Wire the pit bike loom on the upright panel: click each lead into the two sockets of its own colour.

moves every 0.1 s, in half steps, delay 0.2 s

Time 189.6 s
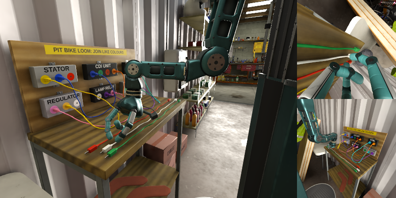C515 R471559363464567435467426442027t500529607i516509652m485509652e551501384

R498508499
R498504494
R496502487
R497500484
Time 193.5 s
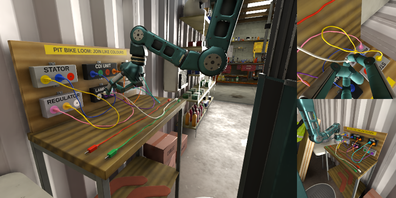C515 R456530403426567504433426504020t500529606i511507651m489506651e545500387

R404534522500546500500
R419536516500536500500
R439538505500526500500
R463534494500516500500
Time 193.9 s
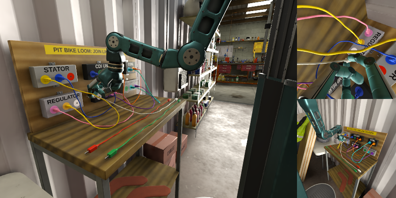C515 R436536409432567529438426527020t500529606i511507651m489506651e527494388

R482528489500510500500
R493516492
R499506496
hold
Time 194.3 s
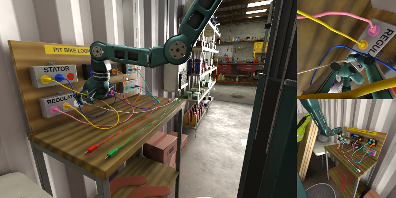C515 R429543408436567537442426533020t500529607i511507651m489506651e521491387

hold
hold
R495502504499508496500
R489502505496512493500
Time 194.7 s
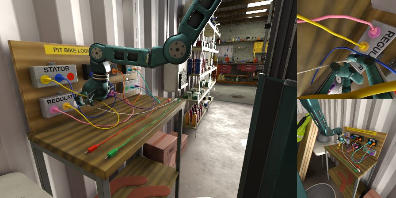C515 R429543408435567536442426533020t500529606i511507651m489506651e522491387

R487500506496510495500
R489500505
R491500505
R490500507
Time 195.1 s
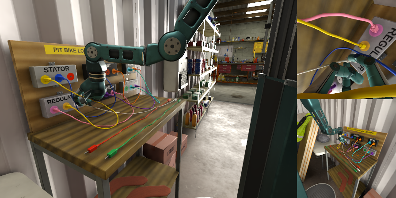C515 R427544409440570539442428538020t500529607i511507651m489507651e517488387

R488500508
R482498509
R473498514
R468500518
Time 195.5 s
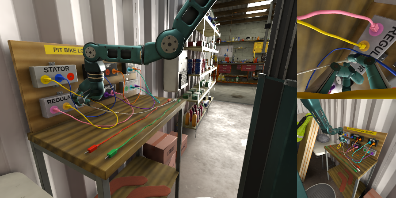C515 R426544410440570539441429538020t500529606i511506651m489506651e515486388

R463500521
R457502523
R466506520
R482502509
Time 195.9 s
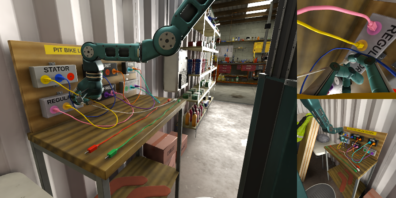C515 R422544412440570539441429538020t500530606i511507650m489506650e511483389

R500498500
R516496489t500500499
R516496491t500500498
hold
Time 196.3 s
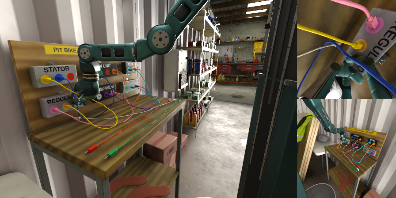C515 R421544413440570539442428538011t500529606i506503648m495503647e510483389

hold
Rt500500501
R498500501
Rt500500502
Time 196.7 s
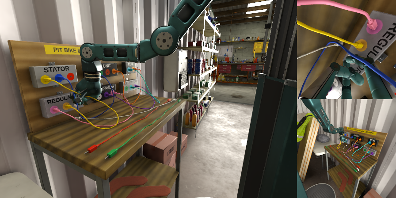C515 R422544413440570539442428538012t500529605i506503648m495503647e511484389

hold
hold
hold
R498500501t500500499
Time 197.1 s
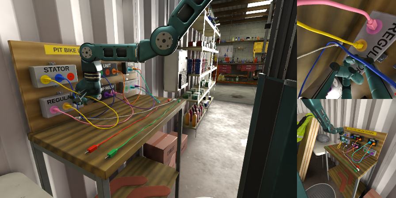C515 R422544412440570539442428538011t500529607i506503648m495503647e511484389

Rt500500498
hold
hold
R509504495502496501500
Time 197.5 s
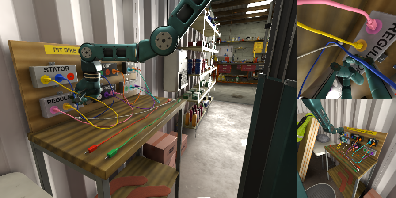C515 R422544412440570539442428538012t500529605i506503648m495503647e511484389

R516512491503492503500t500500501
R520526490504486505500t500500502
R518534491504480505500
R511538495502478501500
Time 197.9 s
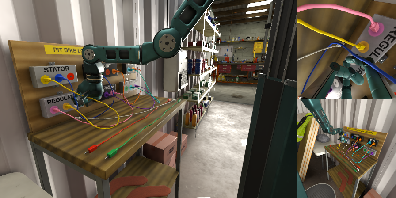C515 R424546411436568537441427534012t500530606i506503648m495503647e516487388

R503534497500480500500
R500526500500486500500t500500499
R500520500500490500500t500500498
hold
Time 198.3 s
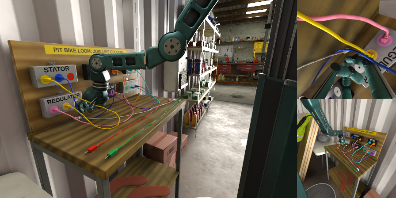C515 R425553410431567528438426525012t500529607i506503648m495503647e518488389

hold
hold
Rt500500501
Rt500500502i508504505m492505505
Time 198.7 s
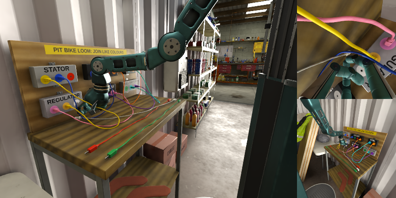C515 R425554410431567527437426523012t500529605i506503648m495503647e518488389

Ri511506505m488507505
hold
hold
Rt500500499
Rt500500498
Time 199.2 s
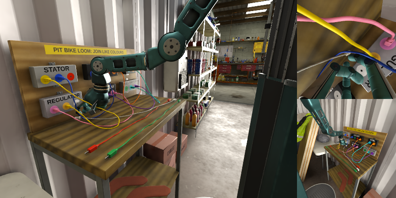C515 R425554410431567527437426524026t500529607i515509652m484509652e518488389

hold
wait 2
Rt500500501
Rt500500502
hold
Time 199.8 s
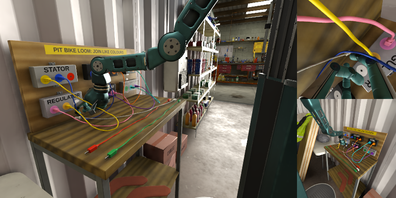C515 R425554410431567527437426524029t500530607i516509653m483510652e518488389

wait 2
R498510501497496497500
R499518502496492495500
R495522504
R493524504499498498500
R488522503
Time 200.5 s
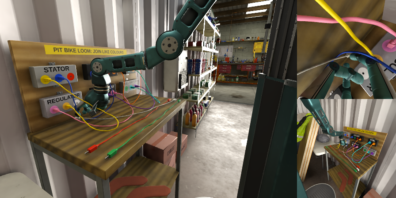C515 R425557410432569523435428523029t500530607i517510653m483510652e516487390

R486518502
R484510503
R484504503
R488502503
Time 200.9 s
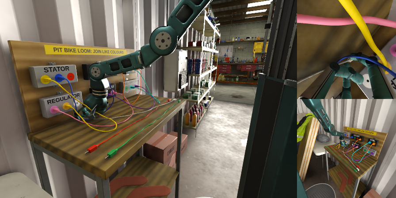C515 R422561411432569523435428523029t500530607i517510653m483510652e510482392

hold
R498500501
hold
hold
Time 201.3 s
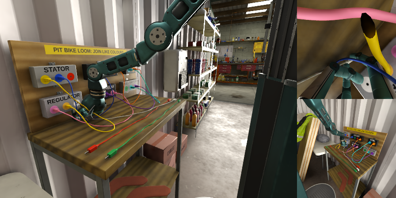C515 R421561411432569523435428523029t500529607i517510653m483510652e507480392

hold
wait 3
R501502502
hold
R500500500
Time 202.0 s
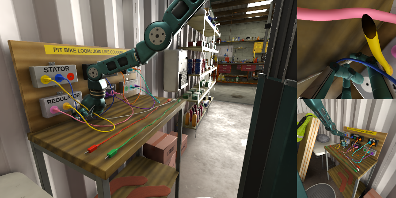C515 R421561411432569523434428523029t500529607i517510653m483510652e507480392

hold
Ri492495500m508495500
R500500500i484491493m516491494
Ri482490491m516491493
Ri483490489m518489488
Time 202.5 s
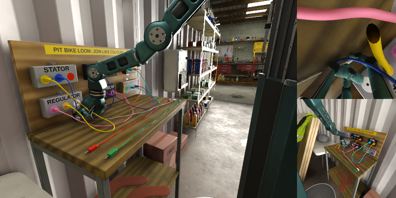C515 R420561411431569523435428522022t500530607i513507653m488507652e507480392

Rm518489488
hold
hold
hold
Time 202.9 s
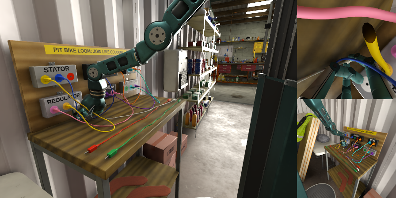C515 R420561411431569523435428522020t500529607i512507652m489506651e507480392

Rt500500499
Rt500500498
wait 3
R510498497
R519492494
R531484491
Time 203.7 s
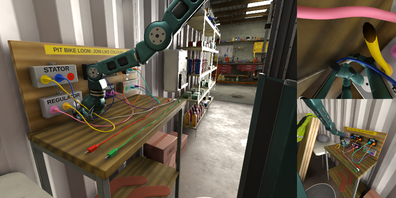C515 R420561411432569523435428522020t500529605i512507652m489506651e508481392

R538476489
R544468485501506504500
R540460486503512510500
R526456490506518515500
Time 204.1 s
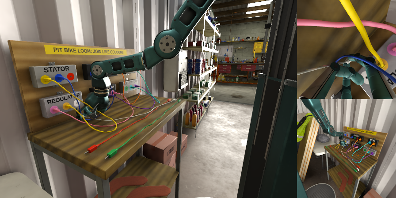C515 R427558409432569523435428523020t500529605i512507652m489506651e520490389

R509456495507524517500
R494460502506522515500
R487468504505514509500
R485480506504506505500
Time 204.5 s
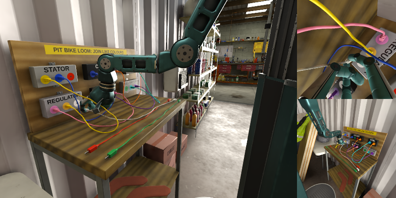C515 R432548407430561536445421528020t500529605i512507652m489506651e528494386

R485488505
hold
hold
hold
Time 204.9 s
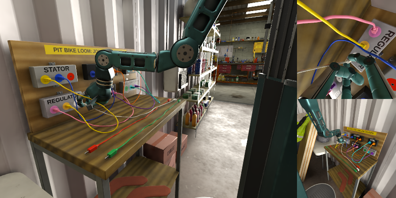C515 R429544409429558540449419529020t500529605i512507652m489506651e526493386

R500500500
hold
R495500504498504499500
R491500505498506499500
R489500505
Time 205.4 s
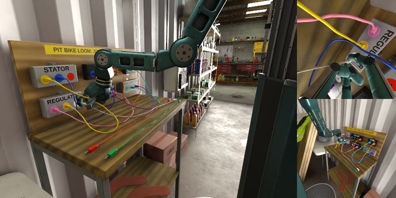C515 R429544409429558540449419529020t500529605i512507652m489506651e526493386

R488500503
R489500505
R491500505
R491500505
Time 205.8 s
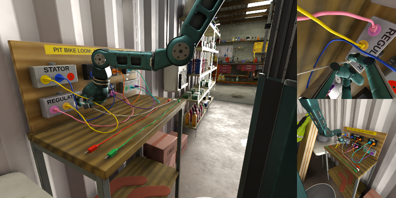C515 R426544410431559541450419531020t500529605i512507652m489506651e523491386

R491500505
hold
hold
hold
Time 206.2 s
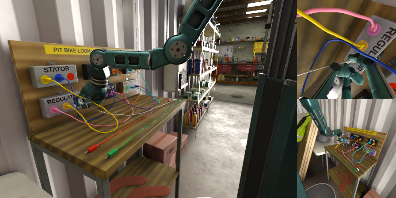C515 R425544411431559541450419531020t500529605i512507652m490506651e521491387

R493500506
R488500508
R483500511
R479500513
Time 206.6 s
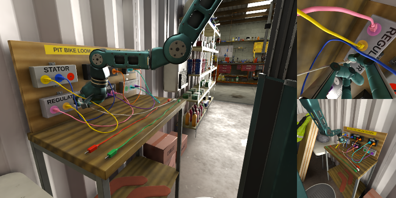C515 R424545411431559541449419531020t500529605i512507652m490506651e521490387

R473498516
R472498517
R477500513
R478500511
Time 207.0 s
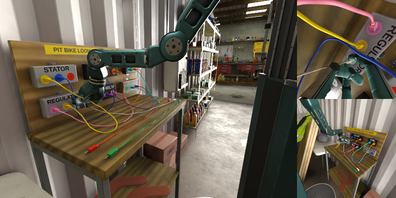C515 R422545412431560541449420531020t500529605i512507651m490506650e518488388

R485500506
R492500502
R495500504
Rt500500501
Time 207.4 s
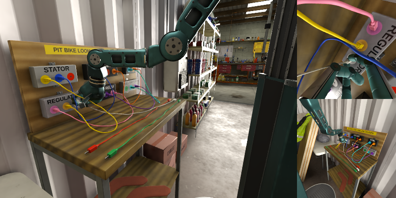C515 R423545412431559541449419531020t500529605i512507651m490506650e518489387

R493500504
hold
Rt500500501i501501498m500500497
Ri509505499m491505499
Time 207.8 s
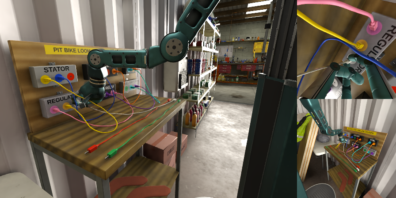C515 R423545412431559541449419531020t500530606i512507651m490506650e519489387

hold
Rt500500498i509505498m491505498
Ri504502501m493504501
Ri500500502m498501503
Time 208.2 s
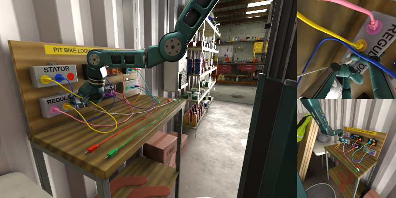C515 R422545413431559541450419531032t500529606i520512650m482510649e518489388

Ri498499503m501500504
Rt500500501i497498502
hold
Rt500500502
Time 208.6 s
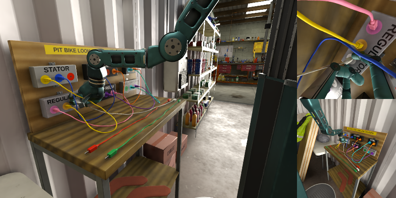C515 R422544413431559541450419531034t500530605i520512652m480512652e518489388

hold
hold
R514488492
R530476483
R556472471499502498500
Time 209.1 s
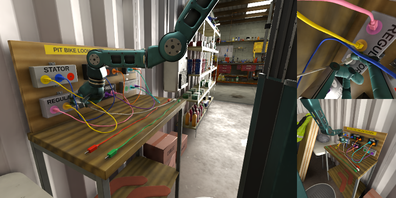C515 R422544413431559541450419531032t500530606i519511653m481511652e519489387

R577474465499506498500
R598478458499512498500
R608480456499518498500
R611484453499524498500
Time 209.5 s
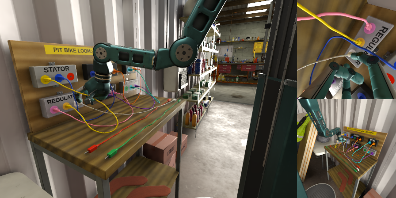C515 R435539406432560543450420533032t500530607i519511653m481511652e533496384

R611488453499526498500
R614496462499530498500
R615504481497532497500
R611512515497534497500
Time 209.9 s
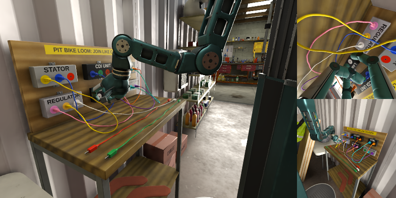C515 R458536396441561553455421541032t500530606i519511653m481511652e550500381

R604518549498536499500
R594524572499536498500
R583526584499536498500
R575524592499536498500
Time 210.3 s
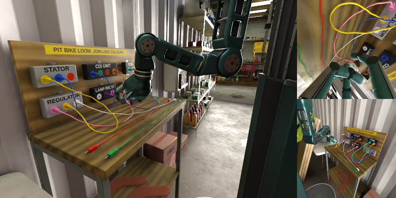C515 R481538401456563564465422553032t500529607i519511653m481511652e566501383

R568524597498536499500
R564524598498536499500
R562524598500538500500
R561524601499538498500
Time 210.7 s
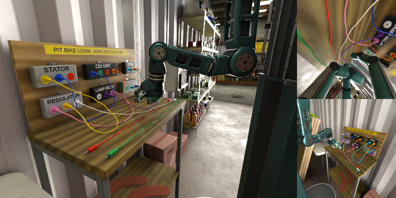C515 R497544420475565572479424561032t500530606i519511653m481511652e574501381

R560524603499536498500
R558524606500536500500
R560524603500536500500
R556522598498534499500
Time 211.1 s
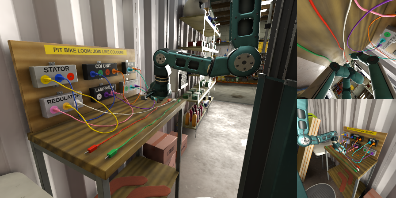C515 R512549441495566575495425566032t500530607i519511653m481511652e571501378

R549518590498530499500
R542516577498524501500
R533512563500520500500
R526508545500516500500
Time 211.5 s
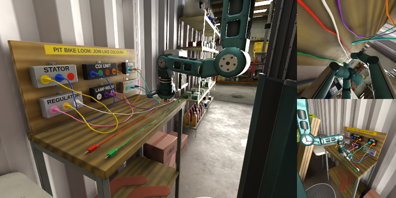C515 R524553460512567573511426566032t500530607i519511653m481511652e564501382

R517506530500512500500
R509502516
hold
R500500500
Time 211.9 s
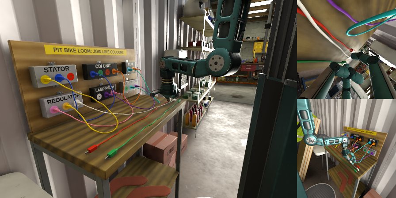C515 R530555468520567571518426565032t500530607i519511653m481511652e561501386

hold
R500502500
R502506501500494500500
R507512502502486499500
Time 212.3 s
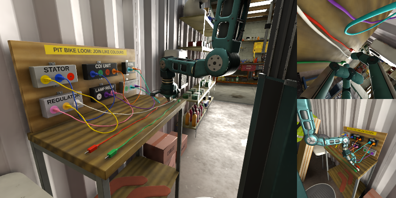C515 R530555469520567571518426565032t500530607i519511653m481511652e561501386

R511518503502484499500
R509522503500486500500
R505520503500492500500
R504518501
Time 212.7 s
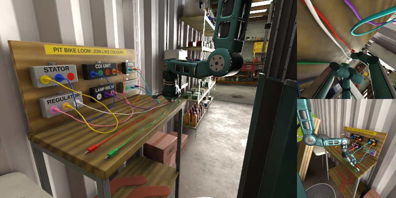C515 R531558469513567573511426566032t500530606i519511653m481511652e562501384

R502514501
R501510502
R500504508
R500502515
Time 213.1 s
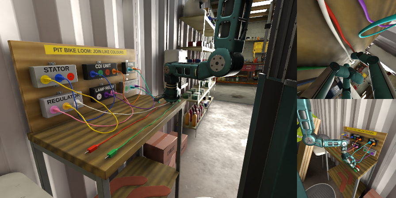C515 R532562470512567574510425566032t500529607i519511653m481511652e562501384

R501500518
R502500520
R507500517
R513500515
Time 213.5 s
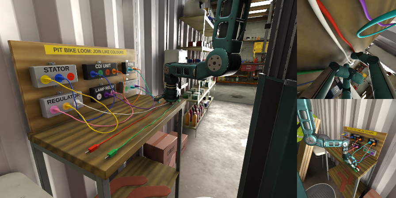C515 R532562473512567574510425566032t500530606i519511653m481511652e561501386

R514500513
R512500513
R513498515
R513498515
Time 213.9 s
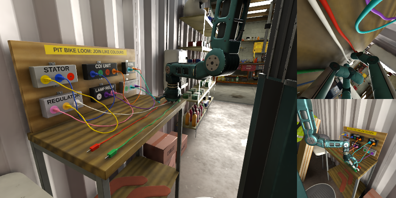C515 R535562476512567573510426566032t500530607i519511653m481511652e561501388

R513500515
R512500513
R509500508
hold
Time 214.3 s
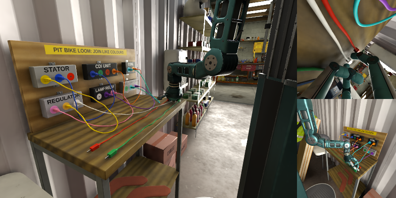C515 R537562479512567574510426566032t500530607i519511653m481511652e560501389

hold
R500500500m501500501
Ri492495500m509495501
Ri484491494m515491495
Ri484491493m517490492
Ri481489488m519489488
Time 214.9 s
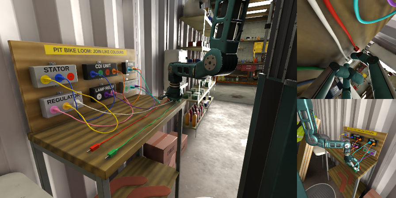C515 R538562479512567574510425566028t500530606i516509653m484509654e560501389

Ri482489488m519489488
Ri482490488
Ri482490487
hold
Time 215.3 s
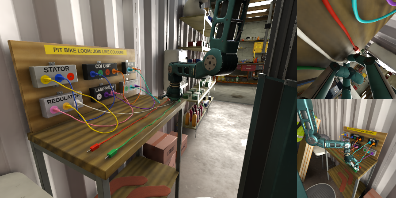C515 R538561480512566574510425566021t500530607i510506650m487507652e560501389

Rt500500499i483490488m519489488
hold
hold
R499482496
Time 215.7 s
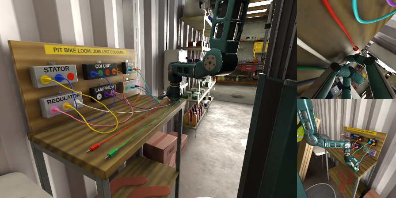C515 R538561480512566574510425566020t500530606i509505649m487508652e560501389

R493460492500498500500
R477438480500490500500
R460430462500482500500
R439432443502472499500
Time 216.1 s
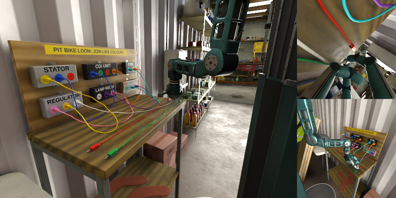C515 R536554478510567574509425566020t500530606i509505649m487508652e561501387

R423440431502464499500
R413452425502458499500
R406464423501454502500
R403476424501452502500
